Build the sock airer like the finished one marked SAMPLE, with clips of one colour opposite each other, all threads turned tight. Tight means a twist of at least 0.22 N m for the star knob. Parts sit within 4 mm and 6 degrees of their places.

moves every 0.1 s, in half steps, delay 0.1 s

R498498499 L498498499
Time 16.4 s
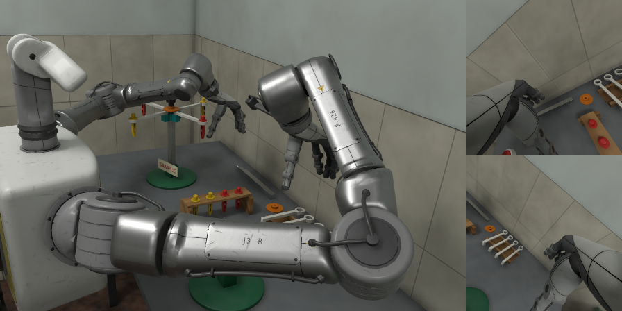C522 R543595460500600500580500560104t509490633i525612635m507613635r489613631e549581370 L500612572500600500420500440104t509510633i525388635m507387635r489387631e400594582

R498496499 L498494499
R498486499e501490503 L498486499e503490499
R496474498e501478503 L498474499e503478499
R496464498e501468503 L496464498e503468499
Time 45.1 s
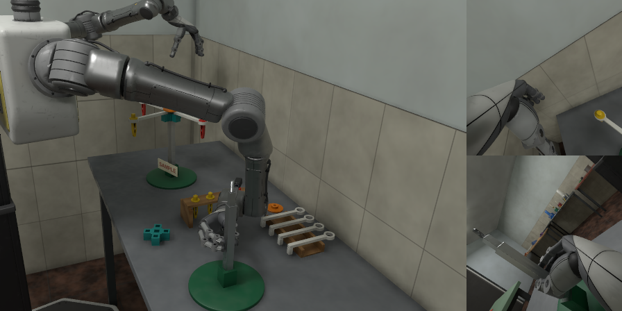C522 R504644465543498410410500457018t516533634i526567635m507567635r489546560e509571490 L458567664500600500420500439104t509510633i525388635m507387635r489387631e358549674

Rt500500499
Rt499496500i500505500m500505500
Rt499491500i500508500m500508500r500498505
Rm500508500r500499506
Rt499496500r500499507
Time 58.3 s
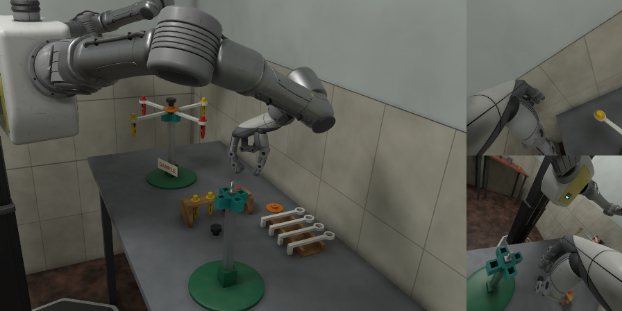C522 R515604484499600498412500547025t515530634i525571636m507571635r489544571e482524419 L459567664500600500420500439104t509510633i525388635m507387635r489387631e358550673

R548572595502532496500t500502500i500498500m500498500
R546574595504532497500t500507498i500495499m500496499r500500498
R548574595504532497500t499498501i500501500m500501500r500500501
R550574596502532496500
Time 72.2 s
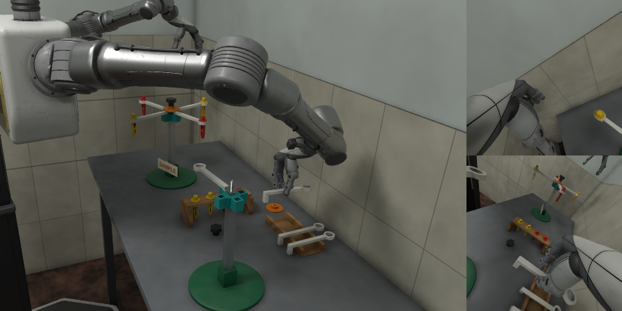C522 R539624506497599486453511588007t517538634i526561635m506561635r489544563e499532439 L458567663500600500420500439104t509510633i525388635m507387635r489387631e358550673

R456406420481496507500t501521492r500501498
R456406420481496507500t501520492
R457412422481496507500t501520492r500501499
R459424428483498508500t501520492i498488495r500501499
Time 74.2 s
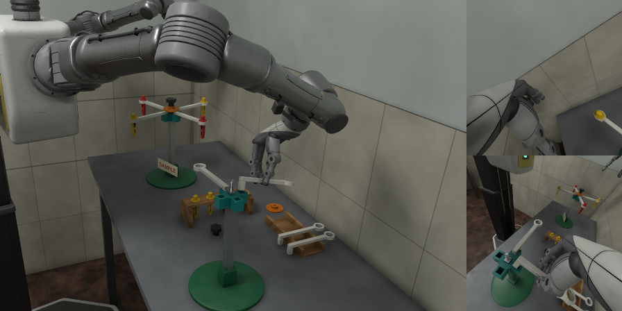C522 R522606476491594467447523581007t516538634i526561635m506561635r489546560e484522422 L458567663500600500420500439104t509510633i525388635m507387635r489387631e358550673

R498502508501500498500t499521492
R498498508504500497500t499521492
R497496505510500498500t499521492
R496492498520500494500t499521492
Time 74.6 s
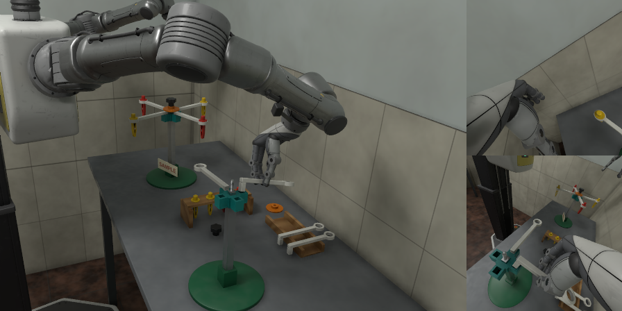C522 R523606477492595469447522582007t516538634i526561635m506561635r489546560e484523423 L458567664500600500420500439104t509510633i525388635m507387635r489387631e358550673

R495488491530500492500t499521492m500490495
R493488486536500490500t499521492
R492490483535500492500t499521492
R494494489522500495500t499521492
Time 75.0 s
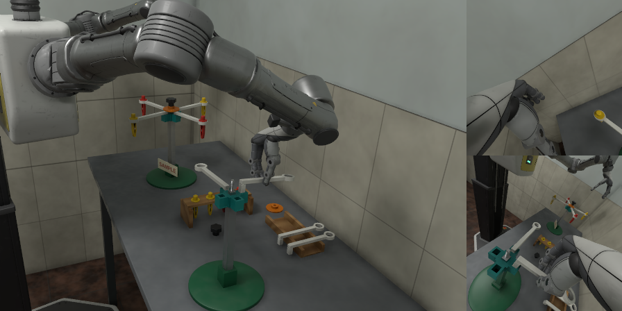C522 R522605476497600491447507585007t516538634i526561635m507561635r489546560e478522416 L458567663500600500420500439104t509510633i525388635m507387635r489387631e358550673

Rt499521492
Rt499521492
R497498501t499521492
Rt499521492
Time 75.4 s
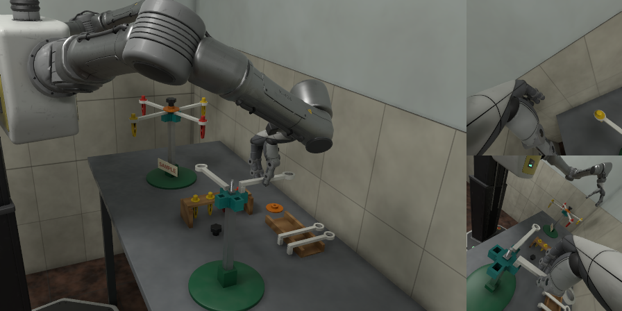C522 R522605476499600497447502585007t516538634i526561635m507561635r489546560e475521414 L458567664500600500420500439104t509510633i525388635m507387635r489387631e358550673

Rt499521492
Rt499521492
Rt499521492
Rt499521492
R498500499504500497500t499521492
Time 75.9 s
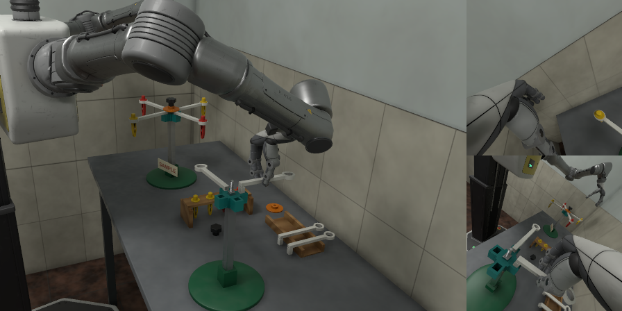C522 R522605475499600497447502585007t516538634i526561635m507561635r489546560e474521414 L458567663500600500420500439104t509510633i525388635m507387635r489387631e358550673

R496504494509502495500t499521492
R495508491509502495500t498521492
R495510496505500498500t498521492
R498510499t499511497i499494498m499495498
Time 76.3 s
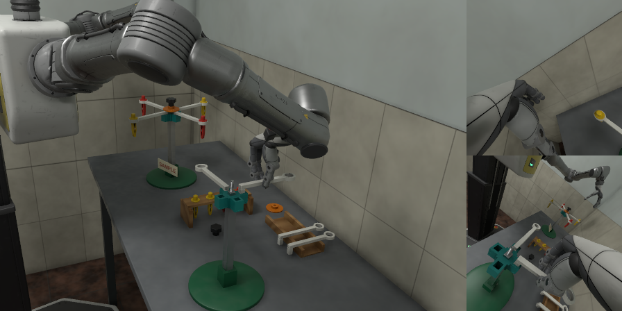C522 R522606474501600502448499586007t516538634i526561635m507561635r489546560e473521412 L458567663500600500420500439104t509510633i525388635m507387635r489387631e358550673

R499506502t500501500i500499500m500499500
R497500501500498500500t500499500i500501500m500501500
hold
Rt500500499i500501499m500501499
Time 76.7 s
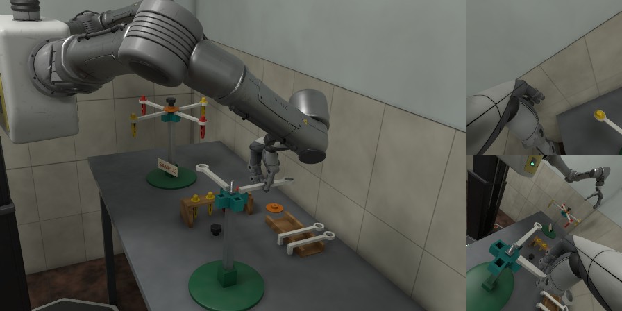C522 R522608475501600502447498585009t516536634i526562636m507562636r489546560e474522413 L458567664500600500420500439104t509510633i525388635m507387635r489387631e358550673

Rt500500499i500501500m500501500
R497498501t499496500i500505500m500505500r500500501
Rt499494500i499507500m500507500r500498505
Rr500499506
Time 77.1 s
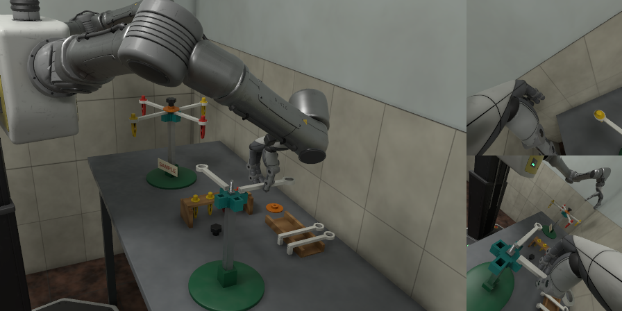C522 R522608474501600502447498585013t516535634i526564635m507564635r489546560e474522413 L458567663500600500420500439104t509510633i525388635m507387635r489387631e358550673

Rt500499500i500503500r500499506
Rr500499506
R496482500m500501500
R496458500r500499503
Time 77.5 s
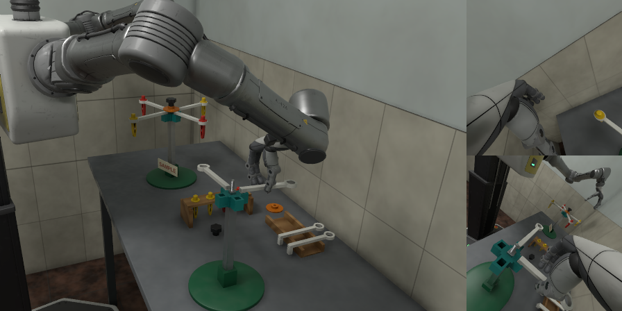C522 R522608474501600502447498585023t515531634i526570635m507570635r489544568e474522413 L458567663500600500420500439104t509510633i525388635m507387635r489387631e358550673

R496440503500494500500
R498438510500486500500
R500460524500472500500
R500496538500456500500
